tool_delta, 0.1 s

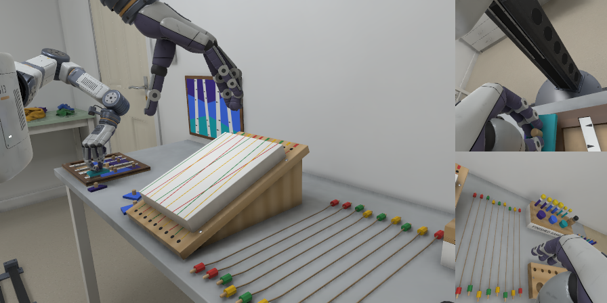R -55 67 510, 0 100 0, 97 0 24, 96, tips 15 -12 123, 21 106 124, 4 106 125, -13 107 122, -28 104 102. L -448 335 1114, -1 100 -1, 47 1 88, 6, tips 15 -36 125, 24 -58 126, 7 -56 126, -10 -40 65, -21 -39 58. Base. Camera 397, -1 27 96, 100 5 0

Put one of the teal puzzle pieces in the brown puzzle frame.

R501499499500500500500 L527513500499501499496t500498500i500501500m500502500r500500500l500500500 B500500500
